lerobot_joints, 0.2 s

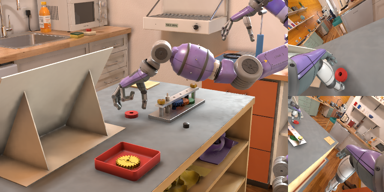R joints 156 17 -80 126 -87 99 -71, 353 38 215, 0 0 -100, 100 0 0, 96, tips 15 -12 123, 21 106 124, 4 106 125, -13 107 122. L joints 96 47 -26 50 46 -72 0, 661 513 41, 0 0 -100, -97 -25 0, 70, tips 15 -4 125, 24 -89 125, 6 -89 125, -10 -40 66. Torso joints 353. Base. Camera 208 1703 489, 31 -90 -31, -95 -32 -1
{"right_j1.pos": 155.6, "right_j2.pos": 16.5, "right_j3.pos": -79.7, "right_j4.pos": 126.0, "right_j5.pos": -86.9, "right_j6.pos": 99.5, "right_j7.pos": -70.5, "right_grip.pos": 100, "right_thumb_x.pos": 14.9, "right_thumb_y.pos": -12.0, "right_thumb_z.pos": 123.1, "right_index_x.pos": 21.1, "right_index_y.pos": 105.6, "right_index_z.pos": 124.2, "right_middle_x.pos": 4.0, "right_middle_y.pos": 106.3, "right_middle_z.pos": 125.3, "right_ring_x.pos": -12.5, "right_ring_y.pos": 106.7, "right_ring_z.pos": 121.6, "left_j1.pos": 95.8, "left_j2.pos": 46.7, "left_j3.pos": -25.9, "left_j4.pos": 50.3, "left_j5.pos": 45.6, "left_j6.pos": -72.0, "left_j7.pos": 0.0, "left_grip.pos": 73, "left_thumb_x.pos": 15.0, "left_thumb_y.pos": -3.7, "left_thumb_z.pos": 124.5, "left_index_x.pos": 23.6, "left_index_y.pos": -89.3, "left_index_z.pos": 125.5, "left_middle_x.pos": 5.9, "left_middle_y.pos": -89.1, "left_middle_z.pos": 125.1, "left_ring_x.pos": -9.9, "left_ring_y.pos": -40.5, "left_ring_z.pos": 65.7, "t1.pos": 353.0, "forward.pos": 0.0, "left.pos": 0.0, "turn_left.pos": 0.0}

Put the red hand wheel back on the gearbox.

{"right_j1.pos": 155.6, "right_j2.pos": 16.5, "right_j3.pos": -79.7, "right_j4.pos": 125.9, "right_j5.pos": -86.9, "right_j6.pos": 99.5, "right_j7.pos": -70.6, "right_grip.pos": 100, "right_thumb_x.pos": 14.9, "right_thumb_y.pos": -12.0, "right_thumb_z.pos": 123.1, "right_index_x.pos": 21.1, "right_index_y.pos": 105.6, "right_index_z.pos": 124.2, "right_middle_x.pos": 3.9, "right_middle_y.pos": 106.3, "right_middle_z.pos": 125.3, "right_ring_x.pos": -12.6, "right_ring_y.pos": 106.7, "right_ring_z.pos": 121.6, "left_j1.pos": 95.1, "left_j2.pos": 46.3, "left_j3.pos": -25.8, "left_j4.pos": 49.3, "left_j5.pos": 45.6, "left_j6.pos": -70.6, "left_j7.pos": -0.4, "left_grip.pos": 65, "left_thumb_x.pos": 15.0, "left_thumb_y.pos": -7.7, "left_thumb_z.pos": 124.5, "left_index_x.pos": 23.6, "left_index_y.pos": -84.3, "left_index_z.pos": 125.5, "left_middle_x.pos": 5.9, "left_middle_y.pos": -84.1, "left_middle_z.pos": 125.1, "left_ring_x.pos": -9.9, "left_ring_y.pos": -40.8, "left_ring_z.pos": 65.5, "t1.pos": 353.0, "forward.pos": 0.0, "left.pos": 0.0, "turn_left.pos": 0.0}
